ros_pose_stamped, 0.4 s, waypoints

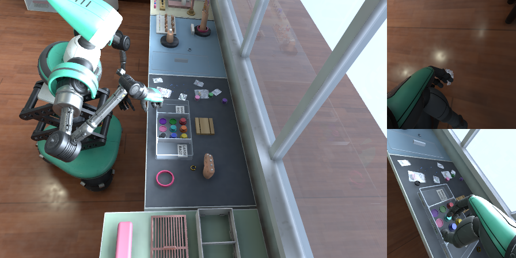R 456 -265 929, 0 0 -100, 79 61 0, 30, tips 16 24 124, 23 69 125, 6 70 125, -10 40 66, -21 39 60. L 254 345 220, 46 -27 -85, 60 -61 52, 92, tips 15 12 123, 22 -90 126, 4 -99 126, -13 -91 122, -31 -95 107. Base. Camera 514 -1077 1827, 11 62 -78, 99 0 14
right_pose: {position: {x: 0.4558, y: -0.2654, z: 0.9289}, orientation: {x: -0.440, y: -0.898, z: -0.001, w: 0.000}}
right_gripper: {position: 0.0304}
right_thumb: {thumb_x: 0.0155, thumb_y: 0.0241, thumb_z: 0.1244}
right_index: {index_x: 0.0235, index_y: 0.0694, index_z: 0.1254}
right_middle: {middle_x: 0.0064, middle_y: 0.0697, middle_z: 0.1253}
right_ring: {ring_x: -0.0096, ring_y: 0.0399, ring_z: 0.0662}
right_little: {little_x: -0.0212, little_y: 0.0394, little_z: 0.0596}
left_pose: {position: {x: 0.2544, y: 0.3453, z: 0.2201}, orientation: {x: 0.883, y: 0.379, z: 0.163, w: 0.225}}
left_gripper: {position: 0.0917}
left_thumb: {thumb_x: 0.0149, thumb_y: 0.0122, thumb_z: 0.1229}
left_index: {index_x: 0.0216, index_y: -0.0904, index_z: 0.1256}
left_middle: {middle_x: 0.0036, middle_y: -0.0986, middle_z: 0.1256}
left_ring: {ring_x: -0.0125, ring_y: -0.0910, ring_z: 0.1219}
left_little: {little_x: -0.0309, little_y: -0.0953, little_z: 0.1071}
base: {forward: 0.0000, left: 0.0000, turn_left: 0.000}

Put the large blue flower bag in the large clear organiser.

right_pose: {position: {x: 0.4572, y: -0.2648, z: 0.9294}, orientation: {x: -0.440, y: -0.898, z: -0.002, w: 0.000}}
right_gripper: {position: 0.0307}
right_thumb: {thumb_x: 0.0153, thumb_y: 0.0234, thumb_z: 0.1240}
right_index: {index_x: 0.0236, index_y: 0.0700, index_z: 0.1256}
right_middle: {middle_x: 0.0071, middle_y: 0.0700, middle_z: 0.1256}
right_little: {little_x: -0.0207, little_y: 0.0398, little_z: 0.0592}
left_pose: {position: {x: 0.2544, y: 0.3453, z: 0.2451}, orientation: {x: 0.883, y: 0.382, z: 0.160, w: 0.220}}
left_gripper: {position: 0.0926}
left_thumb: {thumb_x: 0.0147, thumb_y: 0.0118, thumb_z: 0.1227}
left_index: {index_x: 0.0212, index_y: -0.0906, index_z: 0.1256}
left_middle: {middle_x: 0.0042, middle_y: -0.0980, middle_z: 0.1254}
left_ring: {ring_x: -0.0126, ring_y: -0.0912, ring_z: 0.1221}
left_little: {little_x: -0.0309, little_y: -0.0955, little_z: 0.1072}
base: {forward: 0.0000, left: -0.0003, turn_left: 0.000}
